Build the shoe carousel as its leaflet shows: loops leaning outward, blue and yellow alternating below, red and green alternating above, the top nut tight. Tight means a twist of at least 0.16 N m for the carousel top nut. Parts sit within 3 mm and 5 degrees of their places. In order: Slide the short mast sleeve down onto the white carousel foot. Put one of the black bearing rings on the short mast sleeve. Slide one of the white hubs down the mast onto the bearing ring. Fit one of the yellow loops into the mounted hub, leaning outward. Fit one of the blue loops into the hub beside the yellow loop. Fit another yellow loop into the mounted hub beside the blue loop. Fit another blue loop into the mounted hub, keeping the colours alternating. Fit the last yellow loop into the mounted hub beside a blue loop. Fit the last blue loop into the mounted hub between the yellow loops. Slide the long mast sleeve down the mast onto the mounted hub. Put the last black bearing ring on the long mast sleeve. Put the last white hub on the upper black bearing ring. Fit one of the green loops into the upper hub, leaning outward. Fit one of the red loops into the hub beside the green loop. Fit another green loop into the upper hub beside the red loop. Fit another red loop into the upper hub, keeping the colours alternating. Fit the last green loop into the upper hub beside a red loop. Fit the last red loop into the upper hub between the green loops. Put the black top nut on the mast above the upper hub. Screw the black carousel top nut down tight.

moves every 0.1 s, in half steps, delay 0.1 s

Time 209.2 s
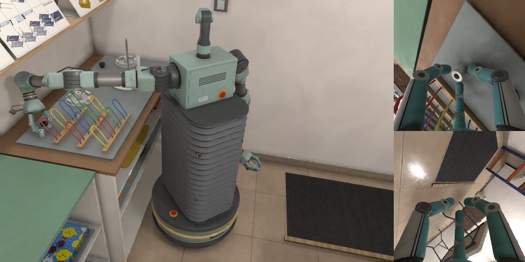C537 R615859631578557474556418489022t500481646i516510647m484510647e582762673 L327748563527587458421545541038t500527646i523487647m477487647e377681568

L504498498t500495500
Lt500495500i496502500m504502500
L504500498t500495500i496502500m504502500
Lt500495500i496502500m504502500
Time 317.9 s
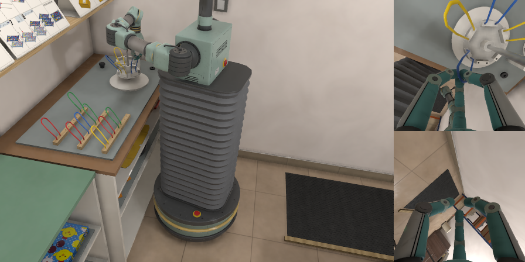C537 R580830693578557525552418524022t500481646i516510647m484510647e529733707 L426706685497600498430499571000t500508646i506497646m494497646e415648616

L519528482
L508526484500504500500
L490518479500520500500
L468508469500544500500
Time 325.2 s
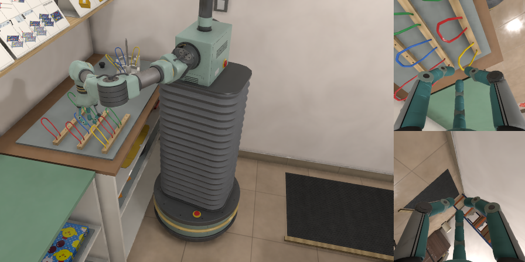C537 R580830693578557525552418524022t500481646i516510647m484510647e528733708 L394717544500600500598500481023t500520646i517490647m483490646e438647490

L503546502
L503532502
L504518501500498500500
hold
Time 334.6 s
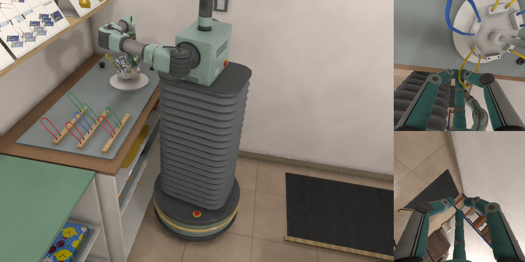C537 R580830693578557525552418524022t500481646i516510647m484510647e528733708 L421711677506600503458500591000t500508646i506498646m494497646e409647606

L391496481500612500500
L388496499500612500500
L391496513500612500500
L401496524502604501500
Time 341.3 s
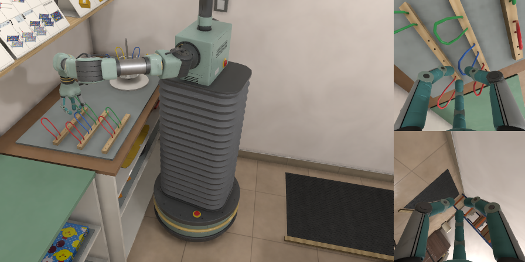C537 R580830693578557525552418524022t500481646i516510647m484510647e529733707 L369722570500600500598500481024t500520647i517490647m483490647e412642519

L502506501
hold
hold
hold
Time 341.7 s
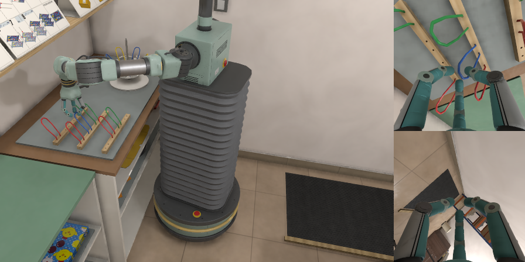C537 R580830693578557525552418524022t500481646i516510647m484510647e529733707 L369725570500600500598500481024t500520647i517490647m483490647e412644519

L503498499t500495500i496503500m504503500
Li495503500m505503500
L503500499t500495500i495503500m505503500
Lt500495500i494503500m505503500
L503502499t500495500i495503500m505503500
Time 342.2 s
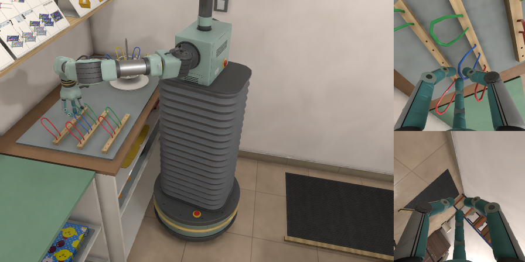C537 R580830693578557525552418524022t500481646i516510647m484510647e529733707 L369725570500600500598500481013t500515647i513493647m487493647e412644519

Lt500495500i494503500m505503500
L502500501t500494499i494503499m506503499
L502496501t500500499i494503499m506503499
L504480501t500496498i495503497m505503497
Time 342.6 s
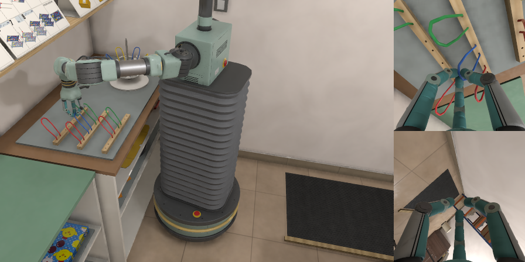C537 R580830693578557525552418524022t500481646i516510647m484510647e529733707 L369726570500600500598500481002t500510647i507495648m492495647e412644519

L513462499t500494497i493504495m507504495
L534442496
L557428494500498500500t500494498i493504496m507504496
L572406507500492500500
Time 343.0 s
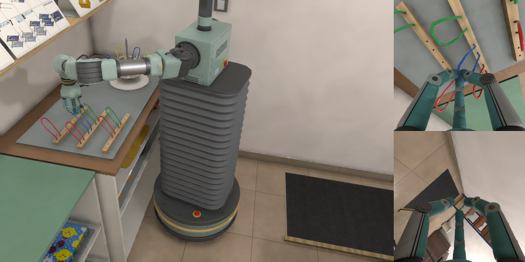C537 R580830693578557525552418524022t500481646i516510647m484510647e529733707 L371721570500600500598500481000t500508646i506497646m494497646e414641516

L577388524500484500500
L575382556500468500500
L571392585500450500500
L566416615499430497500
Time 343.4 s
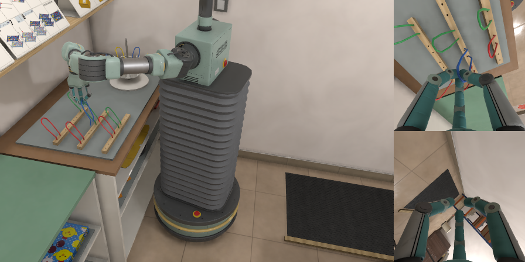C537 R580830693578557525552418524022t500481646i516510647m484510647e529733707 L381707572500600500599500488000t500508646i506497647m494497646e417636513

L563442637499416497500
L561460652501408498500
L560472656500404500500e447478628
L561474659500400500500
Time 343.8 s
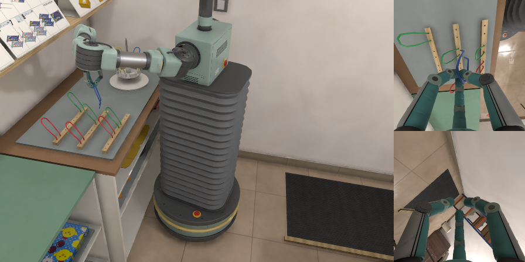C537 R580830693578557525552418524022t500481646i516510647m484510647e529733707 L390696591500600500596500527000t500508646i506497647m494497646e411630525

L561474659500400500500
L561476659503400499500
L558476660502400501500
L558476660502402501500
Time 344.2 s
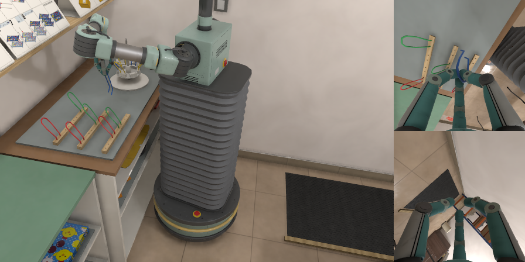C537 R580830693578557525552418524022t500481646i516510647m484510647e529733707 L399692615500600499570501571000t500508646i506497647m494497646e404627546

L558474660502402501500
L559474658503402499500
L559476658503402499500
L556482659501404498500
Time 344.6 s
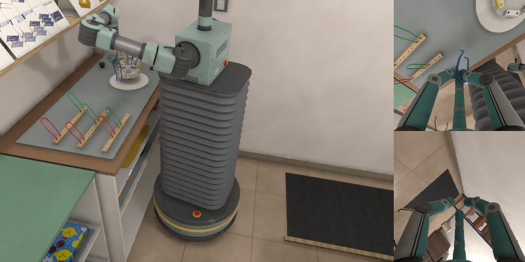C537 R580830693578557525552418524022t500481646i516510647m484510647e529733707 L407689640500600499525501597000t500508646i506497647m494497646e403626570

L551490660500406500500
L546504659500412500500
L542516659502416501500
L535524644502426501500
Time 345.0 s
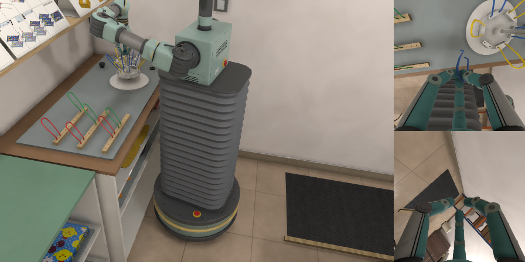C537 R580830693578557525552418524022t500481646i516510647m484510647e529733707 L415687665501600499476501597000t500508646i506497647m494497646e408627595

L525528626502438501500
L511536593502456501500
L498542565
L493544536
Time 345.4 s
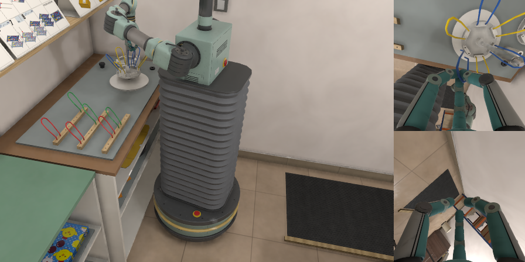C537 R580830693578557525552418524022t500481646i516510647m484510647e529733707 L420692688501600499442501581000t500508646i506497647m494497646e419634618

L493540517502496501500
L497526505
L500514500
hold
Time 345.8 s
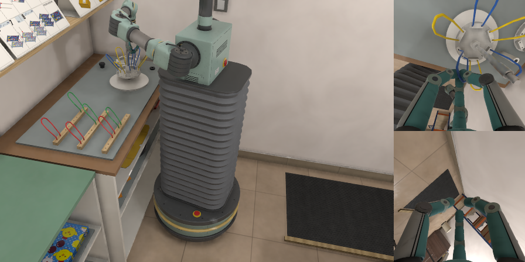C537 R580830693578557525552418524022t500481646i516510647m484510647e529733707 L419699691501600500439501579000t500508646i506497647m494497646e420637621

hold
hold
hold
hold
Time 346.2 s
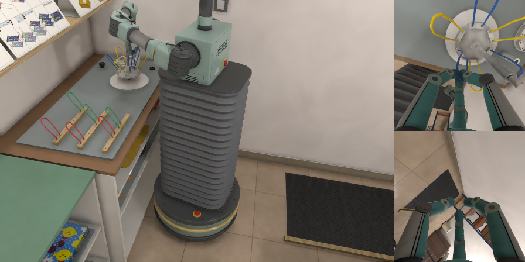C537 R580830693578557525552418524022t500481646i516510647m484510647e529733707 L419699691500600500439500580000t500508646i506497647m494497646e420638621

L499498494
L500498493
L500498493
hold
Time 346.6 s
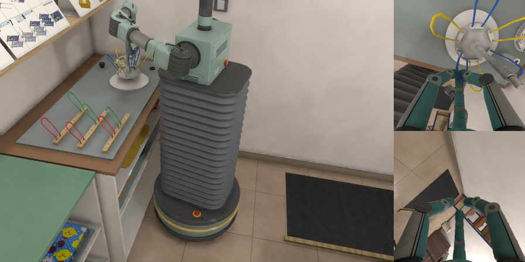C537 R580830693578557525552418524022t500481646i516510647m484510647e529733707 L418699691500600500439500580000t500508646i506497647m494497646e419638620

hold
hold
hold
hold
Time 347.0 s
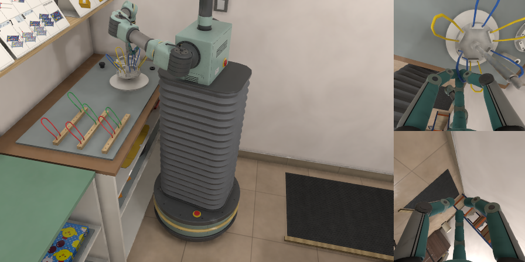C537 R580830693578557525552418524022t500481646i516510647m484510647e529733707 L418699691500600500439500580000t500508646i506497647m494497646e419638620

hold
hold
hold
L502500497
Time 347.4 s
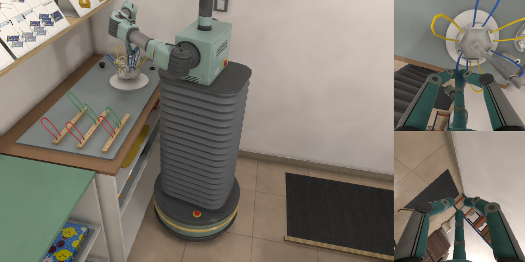C537 R580830693578557525552418524022t500481646i516510647m484510647e529733707 L418699691500600500439500580000t500508646i506497647m494497646e419638620

L503502495
L504506493
L507508493500498500500
L507508493
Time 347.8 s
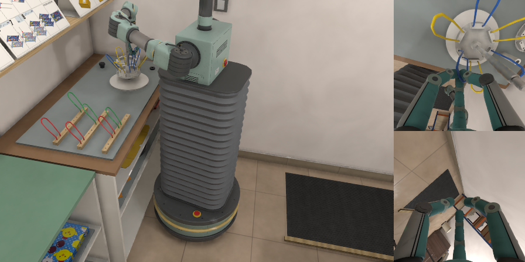C537 R580830693578557525552418524022t500481646i516510647m484510647e529733707 L419700691500600500440500580000t500508646i506497647m494497646e419638620

L506508494
L503510495
L502510497
L502508497
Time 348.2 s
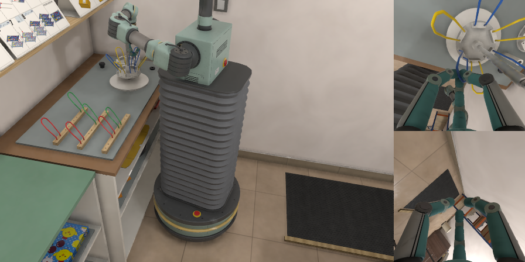C537 R580830693578557525552418524022t500481646i516510647m484510647e529733707 L419702690500600500439500579000t500508646i506497647m494497646e419639620

hold
hold
hold
hold
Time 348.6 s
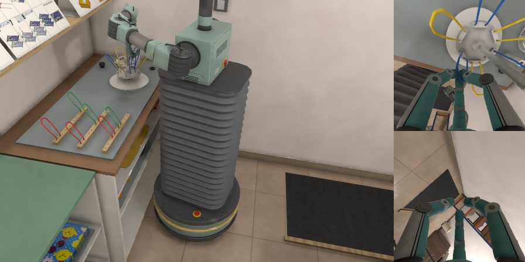C537 R580830693578557525552418524022t500481646i516510647m484510647e529733707 L419703690500600500439500579000t500508646i506497647m494497646e418640620

L507500490
L512502482
L520506470
L525508462
L530514455
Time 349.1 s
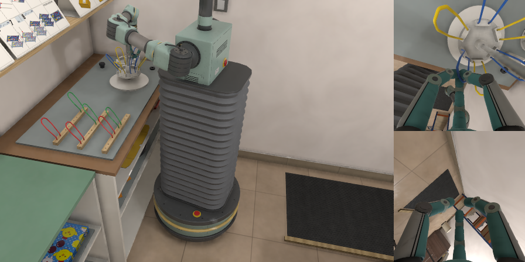C537 R580830693578557525552418524022t500481646i516510647m484510647e529733707 L421704688500600500439500579000t500508646i506497647m494497646e417640618

L530518455
L527522463e481522474
L521526471e486526481
L513526480e490528489
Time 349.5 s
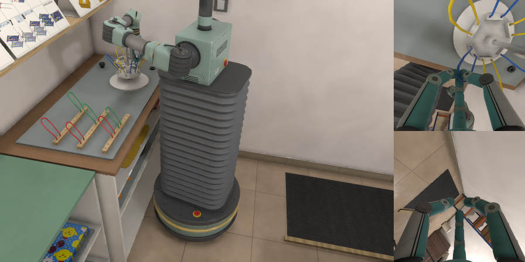C537 R580830693578557525552418524022t500481646i516510647m484510647e529733707 L425707682500600500439500579000t500508646i506497647m494497646e413642613

L508524488
L505516492
hold
hold
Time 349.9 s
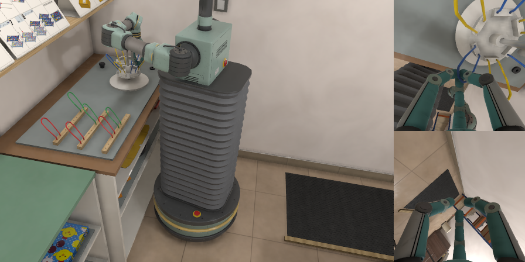C537 R580830693578557525552418524022t500481646i516510647m484510647e529733707 L426711680500600500439500579000t500508646i506497647m494497646e412645611

hold
hold
R483480503502502501500t500492500i507504500m493504500 Lt500496498i494503497m506503497
R464458508502502504500 L501494498t500503499i501499498m499499498
R434428517505504508500t500494500 L501476496t500510500i509495500m492495500
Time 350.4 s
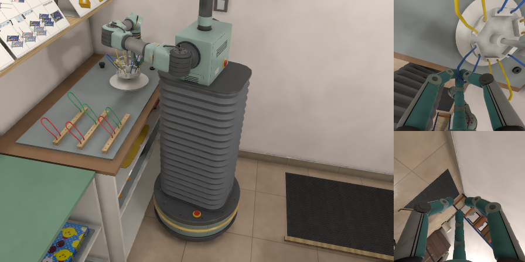C537 R579829693578557525552418524029t500477647i519511647m481511647e528733708 L426711680500600500439500579000t500508646i506496647m493496647e412646611

R412404521506506509500 L498458492501500498500t500511500i511494500m490494500
R396386528507506512500 L492448468501500491500t500509501m491495501
R388374529507508512500 L483450441502500482500
R383368529507508512500 L476460401503498471500
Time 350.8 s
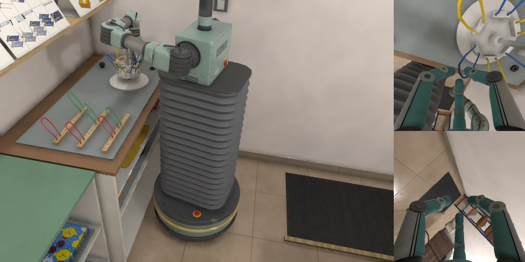C537 R566816697576561524557421520038t500473647i523513647m477513647e521724720 L426706678502600500439502579021t500519647i516491646m484491646e412643610

R380366527508508510500 L476474369500494464500
R378366525508506510500 L490500350494490465500
R377368524506506509500 L512524343487486472500
R376368522505504510500 L531544343483484479500
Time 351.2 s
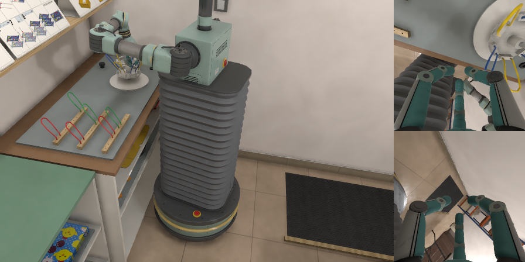C537 R545794702572565524564424515038t500473647i523514647m477514647e511705736 L423703656521598499437514576024t500520647i517490647m483490647e402645587

R374370520503504509500 L541554345478482486500
R375370516502502508500 L546562346477482487500
R371372514502502508500 L548564347476482489500
R371372511500500507500 L548566347476482489500
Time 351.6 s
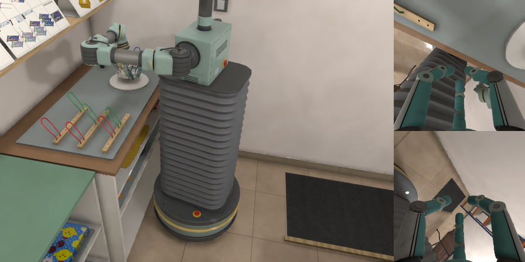C537 R526774705569569523568428513038t500473647i523514647m477514647e503690742 L430712633528595491431527568024t500520647i517490647m483490647e399652570

R368374512500498507500 L548564347475482491500
R369374514499498509500 L548564347475482491500
R367376521498496511500 L549564345475482491500
R369378529495496511500 L549564348474484492500
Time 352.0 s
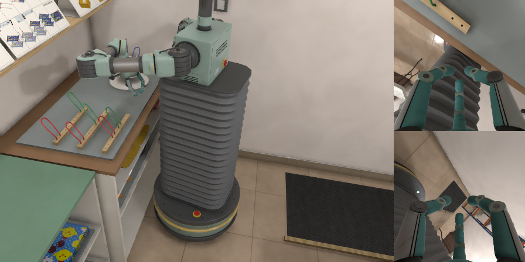C537 R508758707566572523571431513038t500473647i523514647m477514647e496678744 L436721612533593483427537558024t500520647i517490647m483490647e400657557

R371380537494496513500 L549566348474484492500
R372382545493496514500 L553568350474486492500
R372386553491494518500 L553570353476488494500
R373390563490492520500 L558572356477492495500
